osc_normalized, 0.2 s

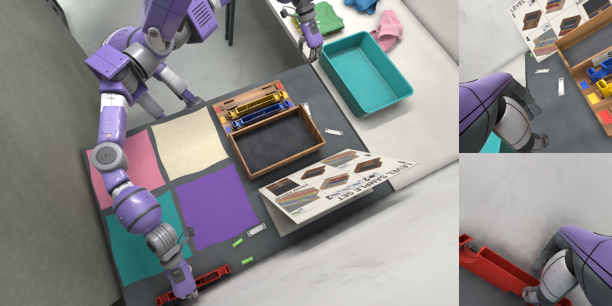R 745 -568 49, 30 -16 -94, 82 -46 34, 18, tips 15 24 124, 15 70 125, 6 44 74, -10 40 66. L 569 363 132, 8 -3 -100, -95 31 -8, 30, tips 15 -24 124, 21 -70 125, 5 -69 126, -12 -69 122. Base. Camera 717 -390 933, -16 27 -95, 79 61 4

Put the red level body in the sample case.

[0.000, -0.002, -0.064, 0.000, 0.000, 0.000, 0.61, 0.000, 0.000, 0.000, 0.000, 0.000, 0.000, 0.000, 0.000, 0.000, 0.000, 0.000, 0.000, 0.000, 0.000, 0.000, 0.000, 0.000, 0.000, 0.38, 0.000, 0.000, 0.000, 0.000, 0.000, 0.000, 0.000, 0.000, 0.000, 0.000, 0.000, 0.000, 0.000, 0.000, 0.000]
